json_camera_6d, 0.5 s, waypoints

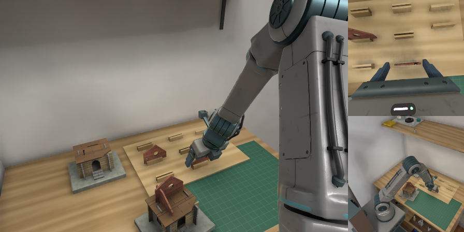R 92 147 826, -20 59 79, 89 -23 40, 91. Base. Camera 592, 1 -86 -51
{"arm": {"position": [0.092, 0.147, 0.826], "rotation": [-0.416, -0.776, 0.473, 0.887, -0.232, 0.400], "gripper": 0.091}, "base": [0.000, 0.000, 0.000]}

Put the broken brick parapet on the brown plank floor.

{"arm": {"position": [0.091, 0.153, 0.834], "rotation": [-0.416, -0.778, 0.472, 0.887, -0.233, 0.398], "gripper": 0.091}, "base": [0.000, 0.000, 0.000]}
